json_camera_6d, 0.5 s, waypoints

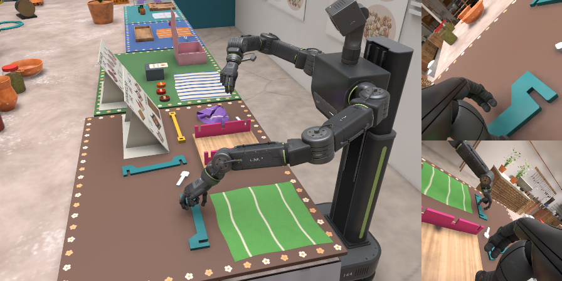R 86 -215 1538, -4 93 37, -38 33 -87, 26, tips 13 20 105, 20 59 105, 5 58 106, -9 34 56, -18 33 50. L -53 218 1224, 2 85 52, 98 -12 16, 43, tips 13 -13 105, 19 -68 105, 5 -69 105, -8 -33 55, -18 -33 50. Base. Camera 851, -2 -85 -52
{"right": {"position": [0.086, -0.215, 1.538], "rotation": [0.926, 0.172, -0.336, -0.375, 0.330, -0.866], "gripper": 0.026, "thumb": [0.013, 0.020, 0.105], "index": [0.020, 0.059, 0.105], "middle": [0.005, 0.058, 0.106], "ring": [-0.009, 0.034, 0.056], "little": [-0.018, 0.033, 0.050]}, "left": {"position": [-0.053, 0.218, 1.224], "rotation": [-0.201, -0.508, 0.838, 0.979, -0.123, 0.160], "gripper": 0.043, "thumb": [0.013, -0.013, 0.105], "index": [0.019, -0.068, 0.105], "middle": [0.005, -0.069, 0.105], "ring": [-0.008, -0.033, 0.055], "little": [-0.018, -0.033, 0.050]}, "base": [0.000, 0.000, 0.000]}

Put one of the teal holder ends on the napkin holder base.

{"right": {"position": [0.086, -0.216, 1.538], "rotation": [0.926, 0.172, -0.335, -0.375, 0.331, -0.866], "gripper": 0.027, "thumb": [0.013, 0.019, 0.105], "index": [0.020, 0.059, 0.105], "middle": [0.005, 0.058, 0.105], "ring": [-0.009, 0.034, 0.056], "little": [-0.018, 0.032, 0.050]}, "left": {"position": [-0.052, 0.235, 1.235], "rotation": [-0.200, -0.508, 0.838, 0.979, -0.123, 0.160], "gripper": 0.044, "thumb": [0.013, -0.011, 0.105], "index": [0.020, -0.068, 0.105], "middle": [0.005, -0.067, 0.105], "ring": [-0.008, -0.033, 0.055], "little": [-0.018, -0.032, 0.050]}, "base": [0.000, 0.000, 0.000]}
